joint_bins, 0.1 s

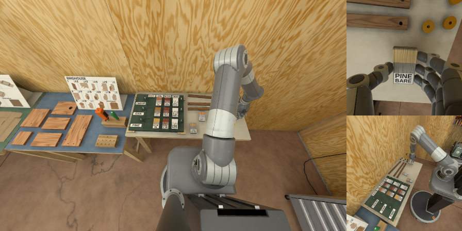R joints 4 56 -43 103 41 51 -1, 494 -327 62, 0 0 -100, 2 -100 0, 45, tips 0 -35 175, 30 33 178, 0 33 178, -30 33 178. Torso joints 867. Base. Camera 7 157 879, 50 1 -87, 1 -100 0

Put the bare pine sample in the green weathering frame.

119 121 126 136 126 127 133 50 128 128 128 128 128 128 128 128 128 128 128 128 128 128 128 128
